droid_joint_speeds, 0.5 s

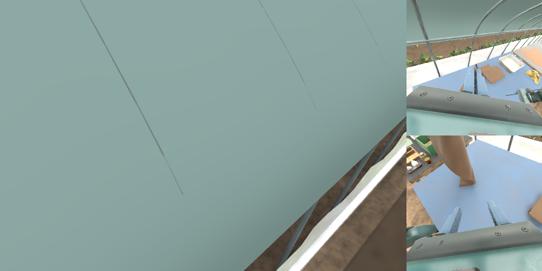R joints 83 78 -91 131 86 -35 -4, 420 -174 241, 44 62 -65, 82 -57 1, 60. L joints 117 48 -76 92 97 -59 14, 555 136 604, 71 -57 -41, -63 -78 -1, 3. Torso joints 442. Base. Camera 1344 -1074 1065, -57 49 -66, 64 77 2

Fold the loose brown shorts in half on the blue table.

[0.05, -0.19, -0.07, 0.13, -0.80, -0.03, 1.01, 0.45, 0.16, -0.21, -0.19, 0.00, -0.50, -0.13, 0.68, 1.00, 0.000, 0.000, 0.000, 0.000]
